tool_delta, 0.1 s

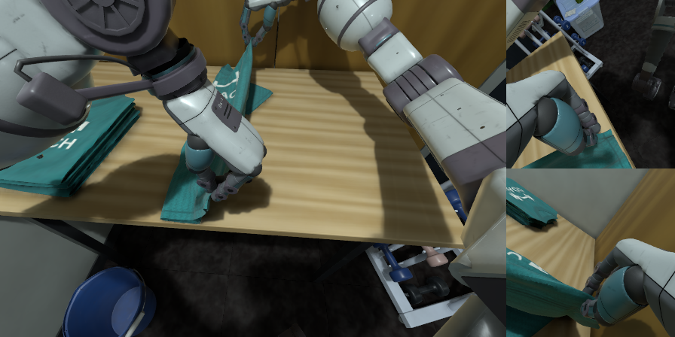R -5 280 782, -29 95 7, -95 -30 12, 2, tips 22 45 154, 31 70 154, 6 65 156. L -61 282 182, -30 95 3, -95 -31 7, 0, tips 19 -51 152, 30 -64 155, 6 -59 152. Base. Head -30 52. Camera 420, 0 79 62, 100 0 0

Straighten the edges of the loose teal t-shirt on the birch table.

R499494503500500500498t501518494i499490496m500492496 L500495504500500500501t507470486i498526488m501505497 B500500500
